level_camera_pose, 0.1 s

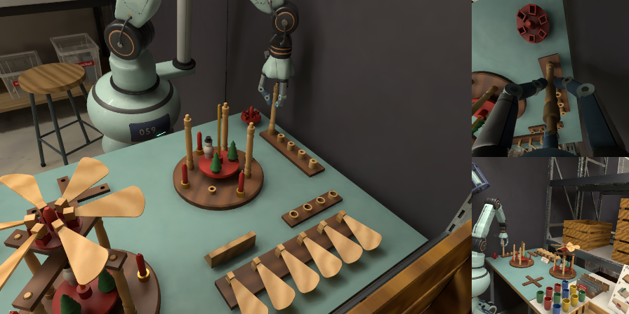R 142 500 919, 1 100 0, 98 -1 -21, 13, tips 0 -14 147, 13 7 147, -13 8 147. Base. Camera 1432, 2 62 78, 100 -4 0
R535625480501600500598499479013t500500500i500500500m500500500 B500500500

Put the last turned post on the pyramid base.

R535622479501600500598499479000t500507497i490494495m511495494
